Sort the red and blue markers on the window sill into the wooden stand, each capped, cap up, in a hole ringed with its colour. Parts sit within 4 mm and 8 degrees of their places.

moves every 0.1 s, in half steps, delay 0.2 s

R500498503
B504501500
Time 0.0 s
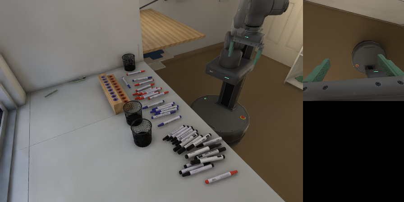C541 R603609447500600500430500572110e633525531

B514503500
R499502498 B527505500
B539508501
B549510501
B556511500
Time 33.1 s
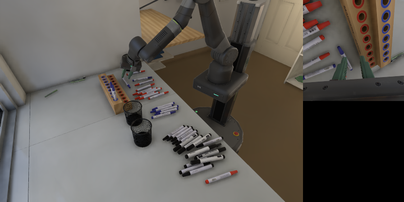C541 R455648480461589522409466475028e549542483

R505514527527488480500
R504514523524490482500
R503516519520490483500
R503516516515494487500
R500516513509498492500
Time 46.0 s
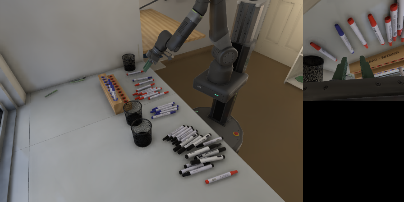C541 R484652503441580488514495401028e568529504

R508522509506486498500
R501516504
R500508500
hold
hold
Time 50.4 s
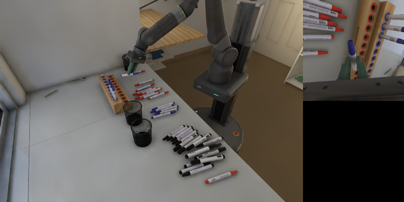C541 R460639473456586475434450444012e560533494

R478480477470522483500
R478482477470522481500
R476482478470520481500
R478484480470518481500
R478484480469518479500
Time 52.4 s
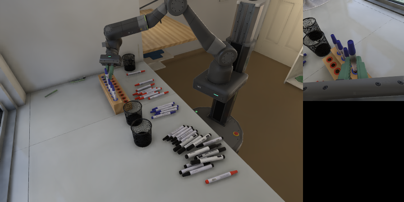C541 R435634454487559420401501517012e527555500

R501500502
R501502504
R503504503
R503506500
R503508500
R503510500
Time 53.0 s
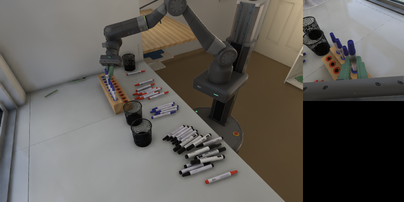C541 R435635454487559420401500517012e527556500

R503510500
R503508500
R503508500
R503508500
R503508500
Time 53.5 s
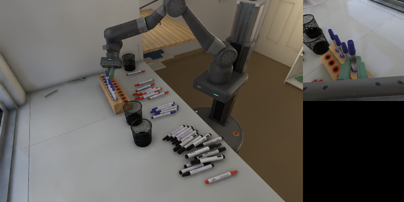C541 R435638454487559420401501517012e526557500

R503508500
R503510500
R503510500
R503508500
R503508500
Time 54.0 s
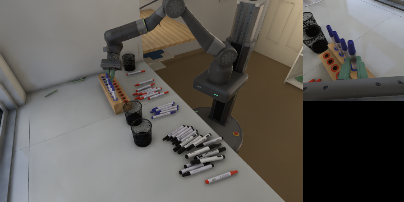C541 R435641454487559420401501517012e525558500

R502510499
R502510499
R503508500
R503508500
R503506500
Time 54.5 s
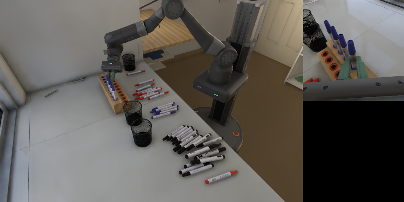C541 R435644454487559420401501517012e523560500

hold
hold
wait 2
R503498500500500500510
R503498500500500500508
hold
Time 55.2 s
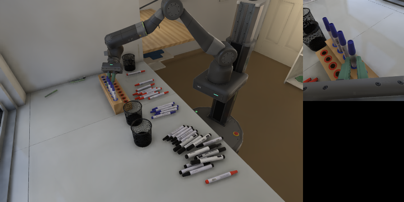C541 R435645454487559420401501517012e523560500

hold
hold
hold
hold
hold
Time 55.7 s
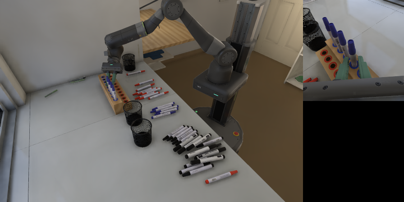C541 R435645454487559420401501517020e523560500

R505484512
R508470522499500498500
R522468520502502490500
R538476507508506478500
R546486495511508470500
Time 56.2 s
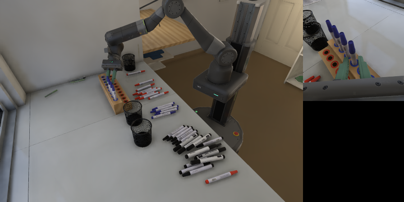C541 R437641458488560421402504518020e526557501

R549494487513506468500
R550498484514506467500
R550500481517508467500
R550502481518508469500
R551502480518508469500
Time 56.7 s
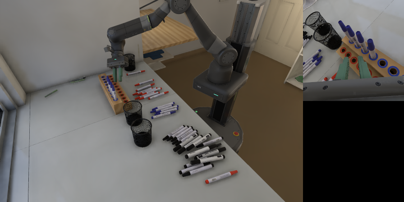C541 R450640455502571430409530527020e531552496

R548504480521510469500
R548506480522510471500
R548506480524510472500
R548506480525510474500
R550506479526510475500
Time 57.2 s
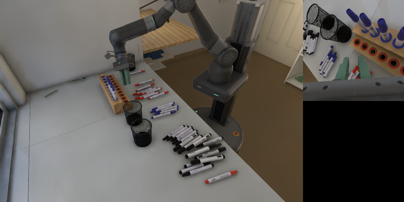C541 R463641449518581444423547543020e535550489

R547506478527510477500
R547508478529510478500
R547510478529512481500
R548510480530512483500
R548510480531510484500
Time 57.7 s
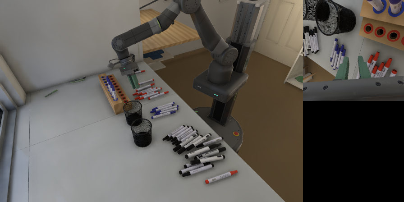C541 R476644443532588464440548564020e539549481

R547512478532510486500
R547512478534512487500
R547512478535512489500
R546514480535510492500
R546516480535508494500
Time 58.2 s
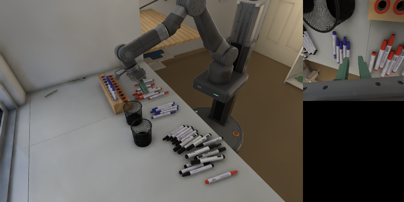C541 R489647437541590489454531583020e542550471

R547518481535508494500
R541520484531508497500
R534520487527506498500
R526518494520504499500
R519516497512502498500
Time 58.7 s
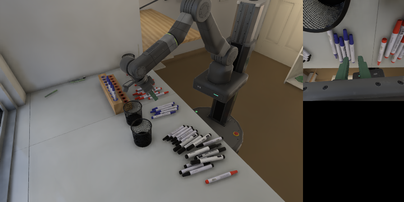C541 R500653432545588514461506592020e545554460

R510512499506500498500
R506508500
R503504500
R501500502
hold
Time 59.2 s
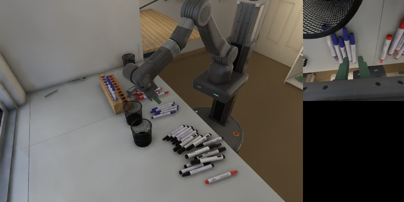C541 R502656432546587519462500593020e545556457

hold
R523502509
R548506520
R571510529
R582518532500502500500
R578528531
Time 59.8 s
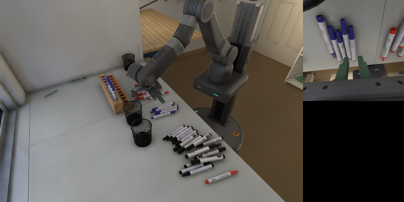C541 R511658436546587519462500593020e550551460

R564532527
R541532518
R523528509
R510522505
R501512502
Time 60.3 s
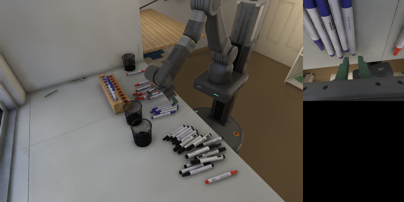C541 R526666441547587518463500593020e554547460

R493504498
R489500496
R493498498
hold
hold
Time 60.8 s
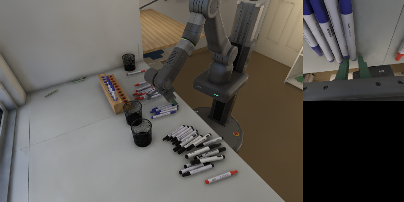C541 R524668441547587518463500593020e553549459

R500500500500500500490
hold
hold
hold
R500498506
R496498514
